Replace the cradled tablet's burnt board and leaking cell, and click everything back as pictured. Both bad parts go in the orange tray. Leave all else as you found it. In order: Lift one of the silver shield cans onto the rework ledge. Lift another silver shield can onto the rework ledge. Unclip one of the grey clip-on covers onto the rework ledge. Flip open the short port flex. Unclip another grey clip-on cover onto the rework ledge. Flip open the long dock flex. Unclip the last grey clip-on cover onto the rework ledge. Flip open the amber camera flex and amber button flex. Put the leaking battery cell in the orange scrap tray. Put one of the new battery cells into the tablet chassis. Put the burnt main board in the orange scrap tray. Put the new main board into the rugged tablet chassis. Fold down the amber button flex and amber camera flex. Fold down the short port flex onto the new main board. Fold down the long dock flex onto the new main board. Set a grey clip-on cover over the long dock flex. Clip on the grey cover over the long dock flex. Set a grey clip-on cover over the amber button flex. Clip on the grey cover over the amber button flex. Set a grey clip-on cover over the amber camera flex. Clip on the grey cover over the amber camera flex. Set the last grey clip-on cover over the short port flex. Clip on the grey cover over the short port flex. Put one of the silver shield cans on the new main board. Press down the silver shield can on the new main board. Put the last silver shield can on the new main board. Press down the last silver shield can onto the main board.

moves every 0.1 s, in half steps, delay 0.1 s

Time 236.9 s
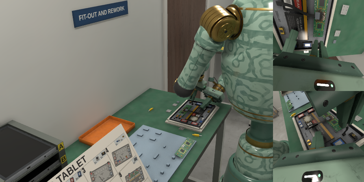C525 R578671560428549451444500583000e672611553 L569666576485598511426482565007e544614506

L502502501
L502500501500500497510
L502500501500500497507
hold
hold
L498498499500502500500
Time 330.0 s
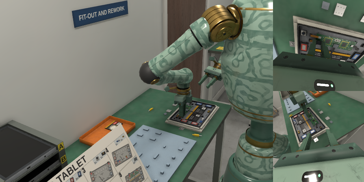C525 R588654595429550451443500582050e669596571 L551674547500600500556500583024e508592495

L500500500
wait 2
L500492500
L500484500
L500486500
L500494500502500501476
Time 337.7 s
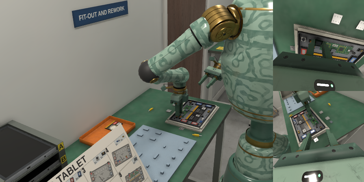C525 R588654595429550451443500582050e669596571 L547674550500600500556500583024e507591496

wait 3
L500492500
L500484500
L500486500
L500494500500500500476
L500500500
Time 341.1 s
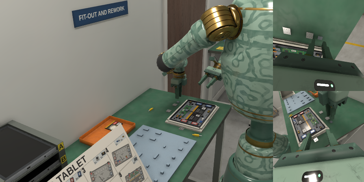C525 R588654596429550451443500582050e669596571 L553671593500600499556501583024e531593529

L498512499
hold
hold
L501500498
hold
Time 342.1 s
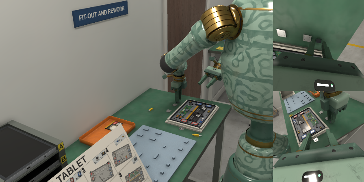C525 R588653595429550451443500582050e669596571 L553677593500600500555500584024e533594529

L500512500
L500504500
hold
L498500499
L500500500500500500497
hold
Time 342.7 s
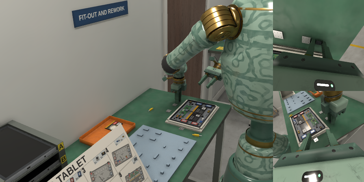C525 R588653595429550451443500582050e669596571 L553679594500600500555500584021e534595530

L501498498500500500497
hold
L498500499500500500497
L500500500
hold
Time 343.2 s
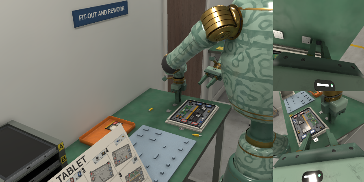C525 R588654595429550451443500582050e669596571 L553678593500600500555500584018e534595530

hold
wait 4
L500478500
L504458495
L518454471
L534464443
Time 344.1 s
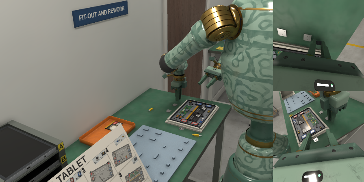C525 R588654595429550451443500582050e669596571 L554672591500600500555500584018e529594527

L547482422
L550496418
L539508436
L526514459
L513512480
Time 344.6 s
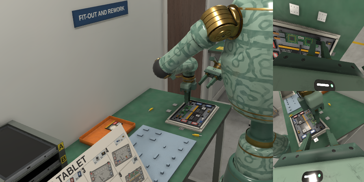C525 R588653595429550451443500582050e669596571 L564671574500600500555500584018e523596518

L507506490
hold
hold
hold
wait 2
L501506498
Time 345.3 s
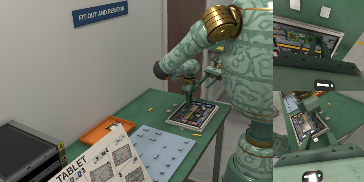C525 R588654595429550451443500582050e669596571 L565672573500600500555500584018e523597517

L501512498
L500512497
L500508497
hold
L501502498500502500506
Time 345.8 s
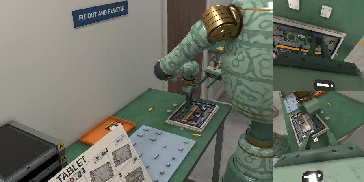C525 R588653595429550451443500582050e669596571 L565674573500600500555500584018e524598517

hold
hold
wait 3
L500494500
L500486500
L499486502
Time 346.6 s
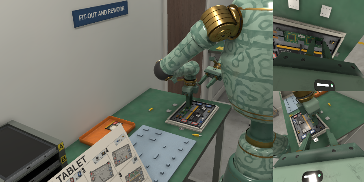C525 R588654595429550451443500582050e669596571 L565673573500600500556500583024e524597517

L498494499500500500476
L500500500
L500504500
L501508498
L501510498
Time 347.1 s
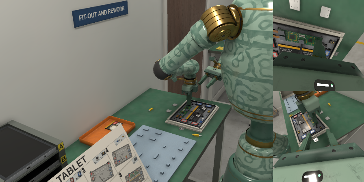C525 R588654595429550451443500582050e669596571 L565673573500600500556500583000e524597517

hold
hold
hold
L498512499
L498516499
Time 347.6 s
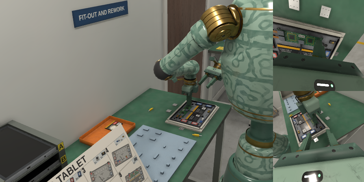C525 R588653595429550451443500582050e669596571 L565673573500600500556500583000e524597517

L500518497
L500520497
hold
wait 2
L498498499
L497478500500496500500
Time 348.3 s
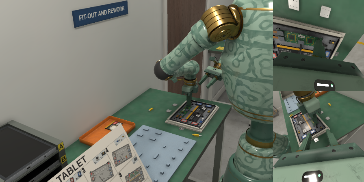C525 R588654595429550451443500582050e669596571 L565673573500600500556500583000e524597517

L491470506500476500500
L486474509501456498529
L480486513501444498500
L476496515500440500500
L475500516500438500500
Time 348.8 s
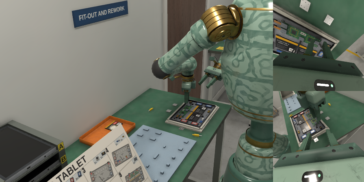C525 R588653595429550451443500582050e669596571 L561668576500600500520500598029e522596517

L478498516500440500500
L476498515500440500500
L476498515500438500500
L476500515500438500500
L476500515502440501500
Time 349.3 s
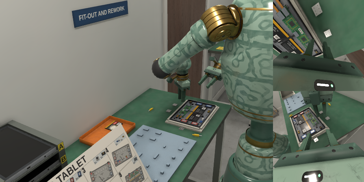C525 R588653595429550451443500582050e669596571 L554668580500600500463500593029e522596518

L476500515502440501500
L476500515500438500500
L479502514501438498500
L481508511500444500500
L488520506500466500500
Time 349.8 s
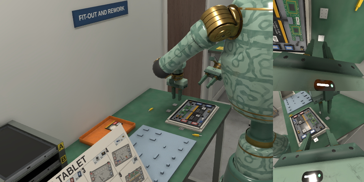C525 R588653595429550451443500582050e669596571 L548669584500600500419500559029e523596519

L495530504
L499524502
hold
L500502500
hold
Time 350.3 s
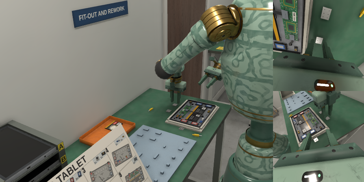C525 R588653595429550451443500582050e669596571 L548674585500600500417500555029e526597519

hold
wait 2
L498514499
L496526499
L497522500
L500510500502498501500
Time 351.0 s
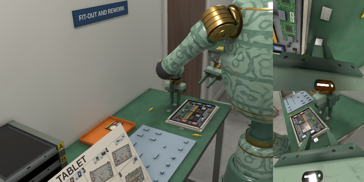C525 R588654595429550451443500582050e669596571 L547678585500600500417500555029e527598520

L500504500
hold
L500500500
L500500500500500500497
hold
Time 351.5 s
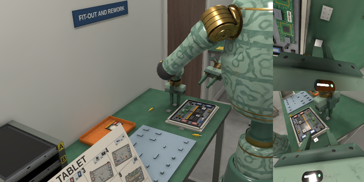C525 R588653595429550451443500582050e669596571 L547679585500600500416500555029e528599520

L500498500500500500497
hold
L501498498500500500497
L501500498
hold
L500500500500500500496
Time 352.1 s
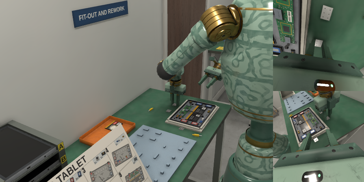C525 R588654595429550451443500582050e669596571 L547679585500600500416500555023e528599520

L500498500500500500508
hold
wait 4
L501478498
L504458495
L521454473
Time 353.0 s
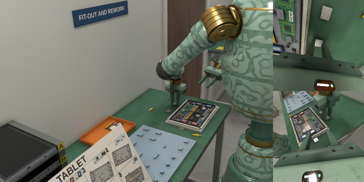C525 R588654595429550451443500582050e669596571 L547674585500600501416499554023e525597519

L542466449
L557482433
L560496428498502499500
L547508442
L531514463
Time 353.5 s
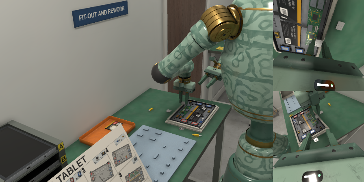C525 R588653595429550451443500582050e669596571 L560670570500600501417499555023e521599510

L516512482
L508506493
hold
hold
hold
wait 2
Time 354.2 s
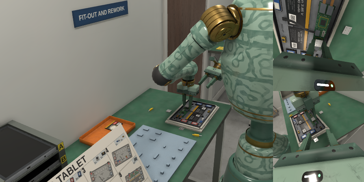C525 R588654595429550451443500582050e669596571 L562672567500600500417500555023e522600509

L501506498
L502512497
L501510498
L498506499
hold
L501500498500500500510
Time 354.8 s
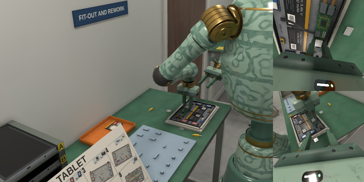C525 R588654595429550451443500582050e669596571 L562674567500600500417500555023e522601509

L501500498500500500507
hold
hold
hold
hold
L502490501
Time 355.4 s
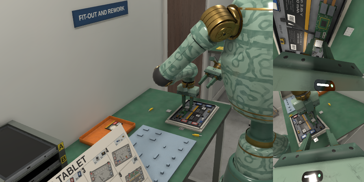C525 R588654595429550451443500582050e669596571 L562674567500600500417500555030e522601508

L502484501
L500486500
L500494500500500500470
L500500500
L500504500
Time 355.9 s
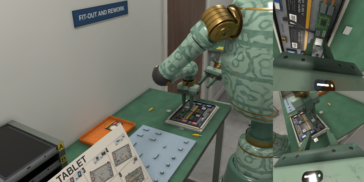C525 R588653595429550451443500582050e669596571 L562672567500600500417500555013e522600509

L501508498
L501510498
L500508500
hold
hold
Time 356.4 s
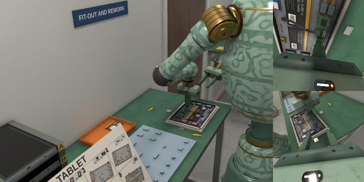C525 R588653595429550451443500582050e669596571 L562673567500600500417500555000e522601509

L498510499
L498516499
L498518499
L498518499
hold
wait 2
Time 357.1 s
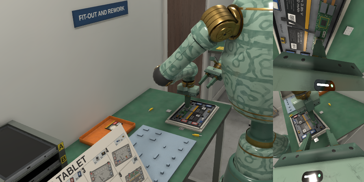C525 R588653595429550451443500582050e669596571 L562673567500600500417500555000e522601509

L498502499
L496486499
L470472500
L443468499500500500529
L423482499
L416496501
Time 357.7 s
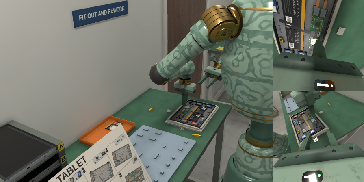C525 R588653595429550451443500582050e669596571 L556669567500600500417500555000e518598507

L416506501
L426512501
L454520500
L484526498
L498520499
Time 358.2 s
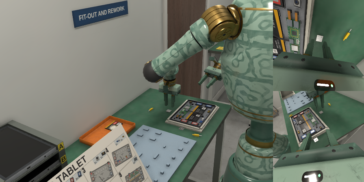C525 R588653595429550451443500582050e669596571 L536672568500600500417501555029e513594503

hold
L503502500
hold
hold
hold
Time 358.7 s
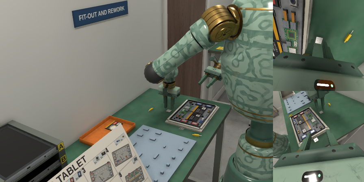C525 R588653595429550451443500582050e669596571 L536674568500600500417500555029e513595503

hold
L498514499500498500500
L497526498
L498522499500498500500
L500512500
hold
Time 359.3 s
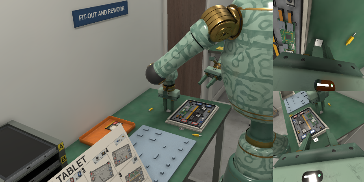C525 R588653595429550451443500582050e669596571 L536678568500600500416500554029e515596504

hold
hold
L500500500500500500497
L500500500500500500496
L500498500500500500497
hold
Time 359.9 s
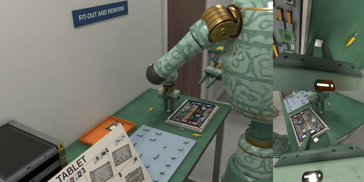C525 R588654595429550451443500582050e669596571 L536679568500600500416500554023e515597504

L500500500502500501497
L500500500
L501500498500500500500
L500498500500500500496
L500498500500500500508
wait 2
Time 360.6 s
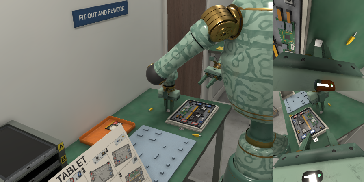C525 R588653595429550451443500582050e669596571 L536679568500600500416500554023e515597504

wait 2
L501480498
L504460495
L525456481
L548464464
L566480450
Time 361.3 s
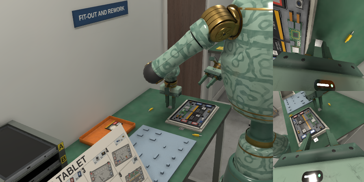C525 R588654595429550451443500582050e669596571 L541670564500600501416499554024e512594501

L573494448498502499500
L557508458
L535514474
L517512488
L509506494
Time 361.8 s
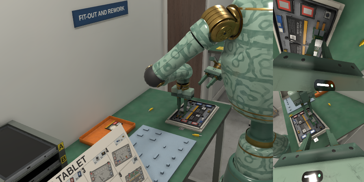C525 R588653595429550451443500582050e669596571 L553672555500600500416500555023e513597498

hold
hold
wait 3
L498506499500502500500
L498510499
L501510498
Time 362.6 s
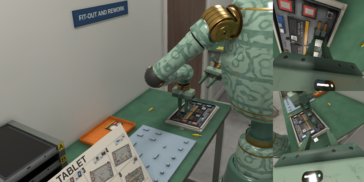C525 R588654595429550451443500582050e669596571 L553673555500600500417500555023e514598497

L501506498
L498504499
L500502500500500500510
L500500500500500500507
hold
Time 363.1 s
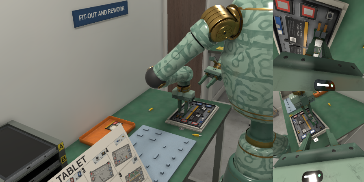C525 R588653595429550451443500582050e669596571 L553674555500600500417500556033e514598497

hold
hold
hold
L500490500
L500484500
L500486500
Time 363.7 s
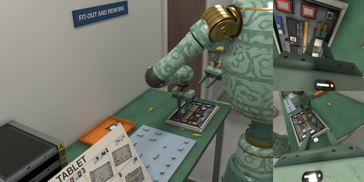C525 R588654595429550451443500582050e669596571 L553673555500600500417500556030e514598497

L501494498500500500470
L501500498
L501506498
L501510498
L500510500
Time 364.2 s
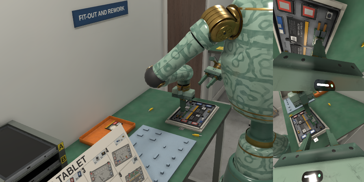C525 R588654595429550451443500582050e669596571 L553673555500600500417500556000e514597497

L500506500
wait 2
L500512500
L500516500
L500518500
L500520500
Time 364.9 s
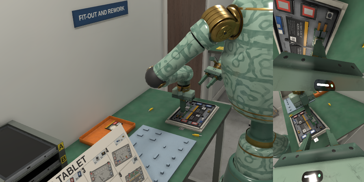C525 R588653595429550451443500582050e669596571 L553673555500600500417500556000e514598498

hold
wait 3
L501498498
L499476494
L496444479
L493424457502500501540
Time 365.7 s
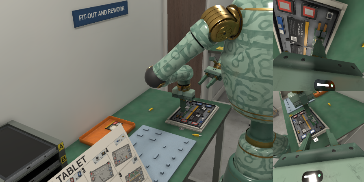C525 R588654596429550451443500582050e669596571 L553670554500600500417500556000e511595496

L487426435500500500540
L484436422500500500540
L482444421500500500530
L484448425
L490462444
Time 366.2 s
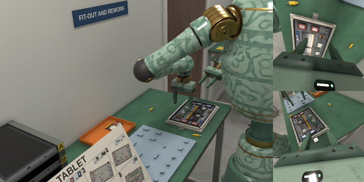C525 R588653595429550451443500582050e669596571 L549652536500600501417499556070e499581482

L494478468
L497490485
L498496493
hold
hold
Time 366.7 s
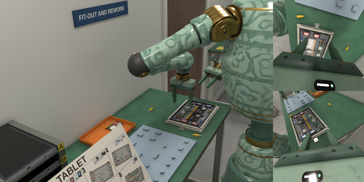C525 R588653595429550451443500582050e669596571 L548648530500600501417500556070e498577479

hold
hold
hold
hold
hold
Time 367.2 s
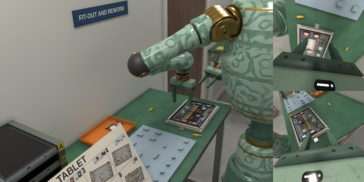C525 R588653595429550451443500582050e669596571 L548648530500600500417500556070e498577479

hold
hold
hold
hold
hold
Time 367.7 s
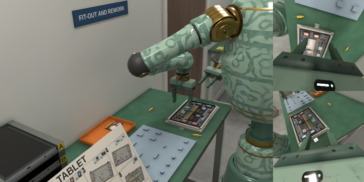C525 R588653595429550451443500582050e669596571 L548648530500600501417500556070e498577479

done
